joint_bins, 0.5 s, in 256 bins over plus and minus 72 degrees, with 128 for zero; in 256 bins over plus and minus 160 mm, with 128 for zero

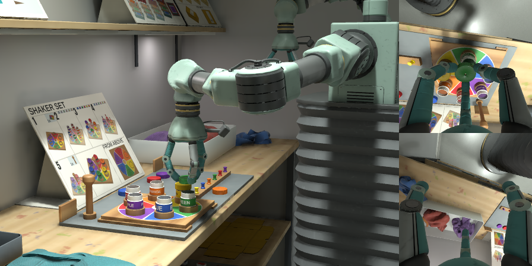R joints -27 133 28 114 -81 84 105, 407 -324 307, 0 0 -100, 0 100 0, 142, tips 0 -82 147, 71 41 147, -71 41 147. L joints 28 80 -32 119 -136 112 136, 349 444 109, 0 0 -100, -74 67 0, 36, tips 0 26 146, 22 -13 146, -23 -13 146. Torso joints 397. Base. Camera -368 1642 447, 49 -86 -16, -87 -50 0

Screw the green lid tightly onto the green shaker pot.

128 128 128 128 128 128 128 255 128 128 128 128 128 128 128 128 128 124 128 129 128 127 126 144 37 128 128 128 128 128 128 128 128 128 128 128 128 128
